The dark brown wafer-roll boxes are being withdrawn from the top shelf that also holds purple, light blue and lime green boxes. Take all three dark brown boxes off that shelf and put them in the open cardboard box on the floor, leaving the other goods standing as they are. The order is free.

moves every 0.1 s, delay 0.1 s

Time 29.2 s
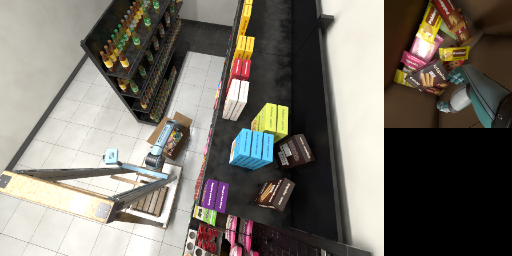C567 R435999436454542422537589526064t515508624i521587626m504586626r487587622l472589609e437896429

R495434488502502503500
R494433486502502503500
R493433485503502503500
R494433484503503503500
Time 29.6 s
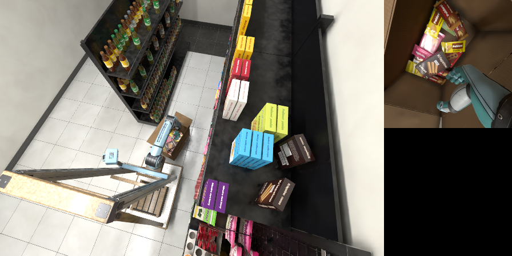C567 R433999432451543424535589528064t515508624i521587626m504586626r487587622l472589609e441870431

R494434483503503503500
R495434482503504504500
R498434480504504503500
R502435477504505503500
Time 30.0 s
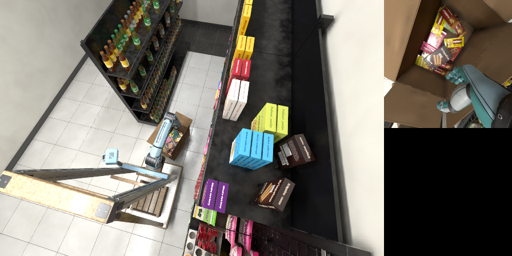C567 R431982426446545429533589531064t515508624i521587626m504586626r487587622l472589609e444845426

R506437474504506503500
R510439471503507503500e521441459
R514440469503507502500
R516441468503508502500
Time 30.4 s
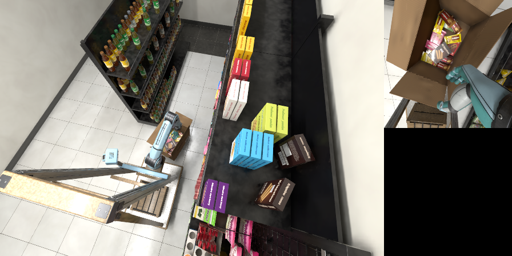C567 R433960417439546435533589533064t515508624i521587626m504586626r487587622l472589609e450822415

R516441467504508502500
R516442467504508502500
R515446468504508502500
R514451471503507502500
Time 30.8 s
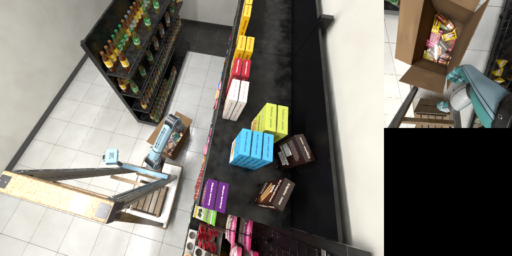C567 R439940406433548444534588534064t515508624i521587626m504586626r487587622l472589609e454803397

R512458475503506501500
R509466480502505501500
R505478487
hold
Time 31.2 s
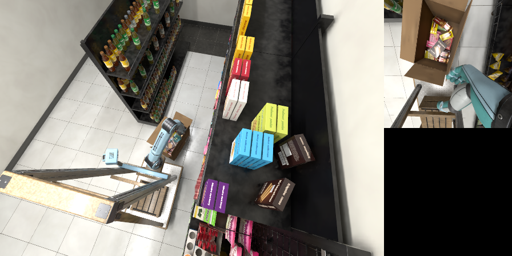C567 R443926398428549451536587535064t515508624i521587626m504586626r487587622l472589609e453789381

hold
R500499499500500500500
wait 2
R499497499
R499494499e500495500
